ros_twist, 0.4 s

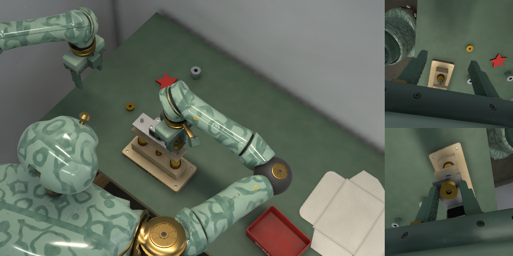R 416 -164 195, 0 -1 -100, -89 46 0, 35. L 509 120 249, 0 -1 -100, 94 -33 0, 69. Base. Camera -310 -382 1578, 49 12 -86, 31 -95 4

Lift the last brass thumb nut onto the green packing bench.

right_twist: {linear: {x: -0.001, y: 0.001, z: -0.001}, angular: {x: 0.00, y: 0.00, z: -0.01}}
right_gripper: {position: 0.000}
left_twist: {linear: {x: 0.000, y: 0.000, z: 0.000}, angular: {x: 0.00, y: 0.00, z: 0.00}}
left_gripper: {position: 0.069}
cmd_vel: {linear: {x: 0.000, y: 0.000}, angular: {z: 0.000}}
